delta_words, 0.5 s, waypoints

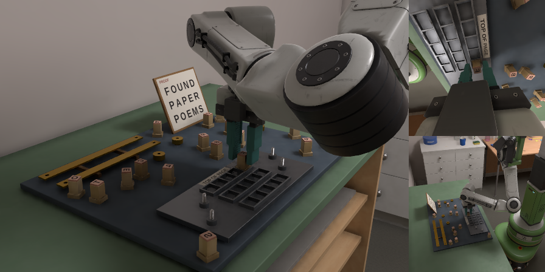R 73 328 756, 0 100 1, -81 -1 58, 28. Base. Camera 385, 0 36 93, 100 0 0

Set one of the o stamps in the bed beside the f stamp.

R right 22 up 47 away 14 cw 11 B500500500
